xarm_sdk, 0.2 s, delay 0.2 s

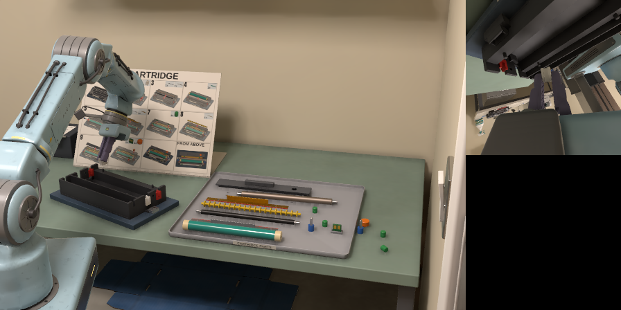R 155 540 887, -33 -47 -82, 55 -80 24, 12. Base. Camera 447 -1078 1529, 3 93 -37, 100 -4 -2
arm.set_servo_cartesian([154.5, 539.9, 886.8, 163.6, 31.7, 25.4])
arm.set_gripper_position(142)
base.move(0.0, 0.0, 0.0)

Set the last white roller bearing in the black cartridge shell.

arm.set_servo_cartesian([87.0, 561.3, 873.9, 178.2, 42.3, 48.6])
arm.set_gripper_position(93)
base.move(0.0, 0.1, 0.0)
